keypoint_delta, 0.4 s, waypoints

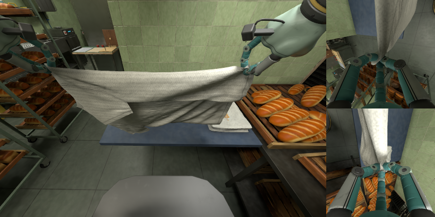R 254 128 317, 0 85 53, 47 -47 75, 3, tips 0 -9 147, 11 7 146, -5 6 148. L -350 127 320, 0 85 53, 47 47 -75, 1, tips 0 4 147, 13 -8 147, -4 -5 149. Base. Head 0 42. Camera 653, 0 67 74, 100 0 0

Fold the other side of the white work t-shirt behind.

R501517500496502495502496503t500517490i480488487m522485483 L500515500507508488492494511t500481488i478513486m526516480 B501500500
